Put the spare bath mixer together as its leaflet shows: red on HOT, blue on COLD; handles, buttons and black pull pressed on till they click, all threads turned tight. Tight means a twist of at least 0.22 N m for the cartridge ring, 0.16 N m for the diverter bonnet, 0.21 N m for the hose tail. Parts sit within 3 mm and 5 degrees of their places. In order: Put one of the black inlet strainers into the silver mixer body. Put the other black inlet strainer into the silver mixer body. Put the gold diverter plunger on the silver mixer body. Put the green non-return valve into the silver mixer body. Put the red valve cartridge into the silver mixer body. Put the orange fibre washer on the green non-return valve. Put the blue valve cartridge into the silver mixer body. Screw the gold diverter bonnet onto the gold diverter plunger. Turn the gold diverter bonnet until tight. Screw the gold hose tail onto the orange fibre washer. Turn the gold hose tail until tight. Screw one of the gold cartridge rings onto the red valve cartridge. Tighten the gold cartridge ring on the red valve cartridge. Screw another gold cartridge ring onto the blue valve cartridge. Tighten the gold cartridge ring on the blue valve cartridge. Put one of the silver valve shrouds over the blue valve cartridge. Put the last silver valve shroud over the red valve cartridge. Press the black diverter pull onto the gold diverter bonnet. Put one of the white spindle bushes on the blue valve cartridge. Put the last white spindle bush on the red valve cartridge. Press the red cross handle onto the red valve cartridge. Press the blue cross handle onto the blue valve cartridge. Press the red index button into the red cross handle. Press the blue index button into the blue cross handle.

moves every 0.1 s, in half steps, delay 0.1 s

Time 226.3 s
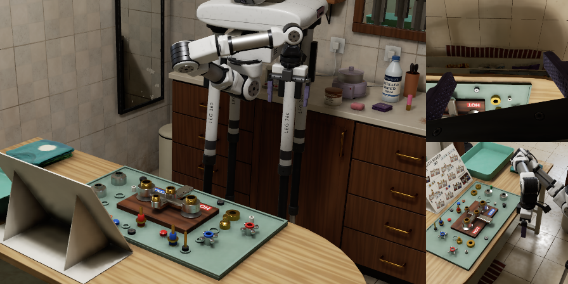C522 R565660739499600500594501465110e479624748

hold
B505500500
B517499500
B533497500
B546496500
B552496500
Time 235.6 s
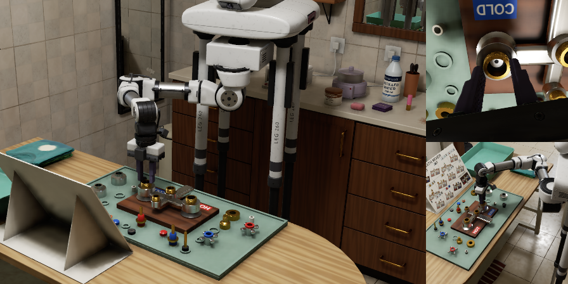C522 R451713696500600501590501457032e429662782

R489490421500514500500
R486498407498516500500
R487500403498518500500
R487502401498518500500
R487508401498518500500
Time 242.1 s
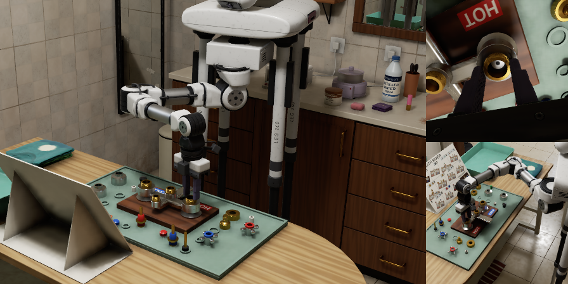C522 R488715671500600501571501429032e437661745

R498474448
R495488420
R494496403498500502500
R493498399
R493498397
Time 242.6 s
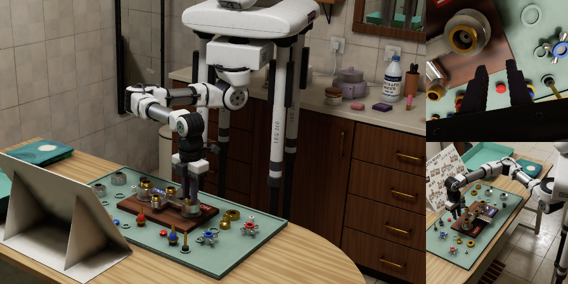C522 R487711653499600501571501429024e445658730

R493498397
R493500401
R494502409
R495510431
R497518458
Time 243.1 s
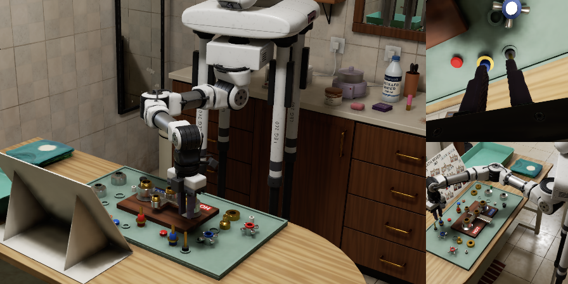C522 R485711628500600502571502429024e460658712

R497514480
hold
R498500500498500500500
hold
R500504500
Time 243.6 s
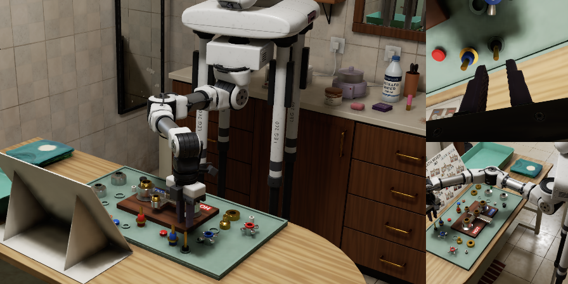C522 R485713624499600501571501429024e462659711

R504518502
R504534504
R502542504
R500540502
R500532500
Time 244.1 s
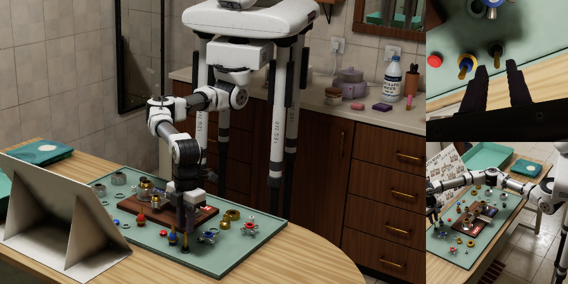C522 R485719625499600501571501429024e461662712

R500522500
hold
hold
R500500500500500500476
hold
hold
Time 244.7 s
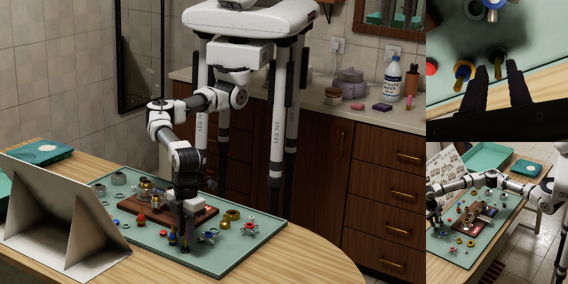C522 R485724625499600501571501429024e461664712

hold
hold
hold
hold
hold
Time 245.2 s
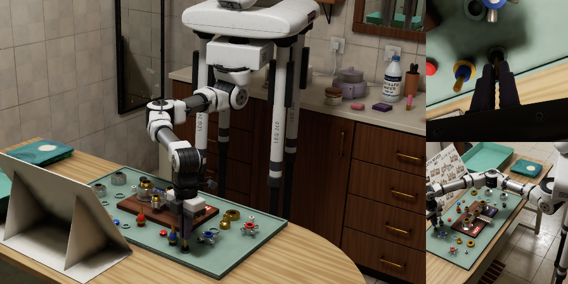C522 R485724625499600501571501429007e461664712

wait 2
R500478506
R497454514
R494432530
R491424545e468472530
R486430565502500500500e457474545
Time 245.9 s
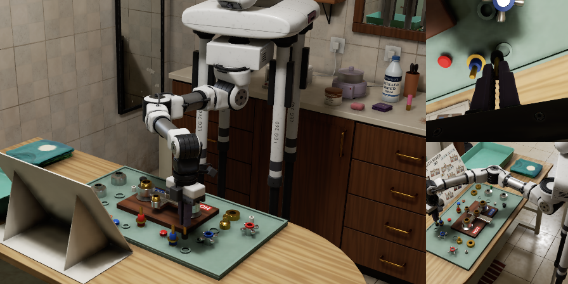C522 R484711630499600500571501429007e456659716

R481446581
R478466593
R477482601
R477490603
R477492605
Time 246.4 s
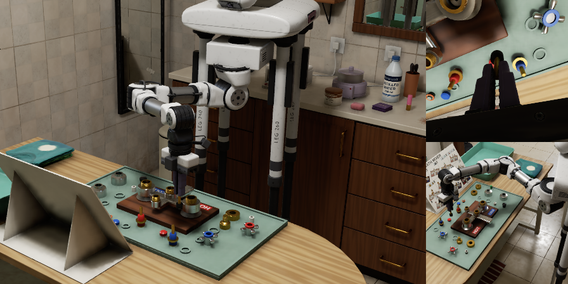C522 R478702655499600500571501429007e441655737

R477492605
R475492603
R477494599504500500500
R480498591
R485508567
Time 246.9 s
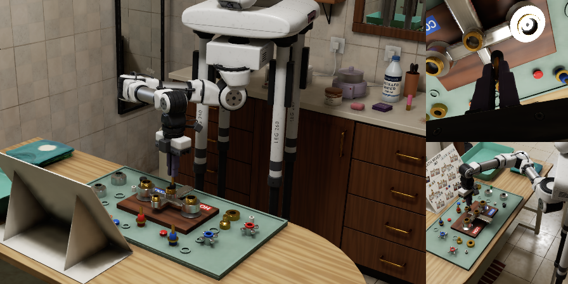C522 R472700681498600501571502429007e432655761

R491518542
R495516520
hold
hold
hold
R500502500
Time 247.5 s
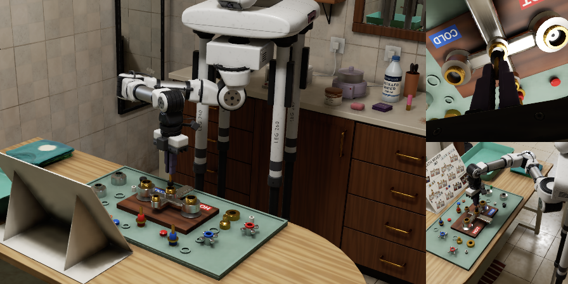C522 R471702687499600501571502429007e431656766

R500506498
R500510498
R500512498
R500512500
R500512500
